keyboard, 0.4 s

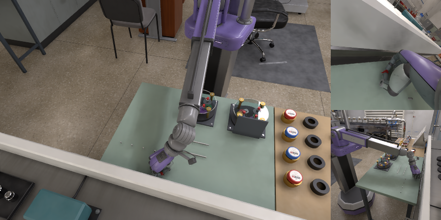R -48 851 357, 0 100 0, -88 0 -47, 0, tips 18 36 104, 19 59 104, 6 33 79, -8 30 71, -17 31 63. Base. Camera 852, -3 77 63, 100 4 0

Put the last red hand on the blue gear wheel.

> d11 r65 w24 e6 middle 0 0 -1 ring 0 0 -1
